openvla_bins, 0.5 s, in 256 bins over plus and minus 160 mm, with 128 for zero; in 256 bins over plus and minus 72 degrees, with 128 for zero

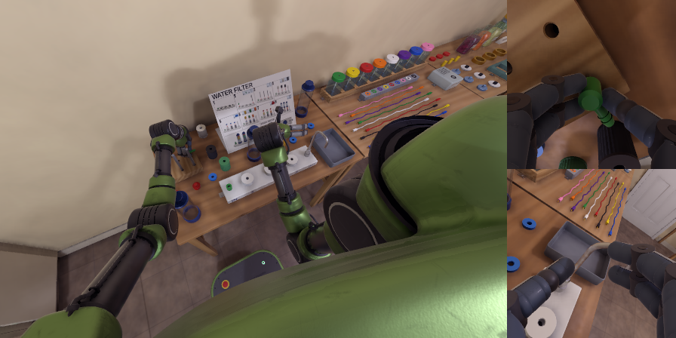R 175 -157 740, 79 -22 57, 61 22 -76, 28, tips 0 -23 146, 12 22 147, -12 22 147. L -315 -83 928, 0 50 86, 17 -85 50, 11, tips 0 16 145, 12 -13 147, -12 -12 147. Base. Camera 830, 0 -50 -87

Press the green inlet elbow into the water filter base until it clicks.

128 128 128 128 128 128 57 128 128 128 128 128 128 128 128 128 128 121 116 128 128 128 0 128 125 126 128 130 127 128 130 127 128 128 128
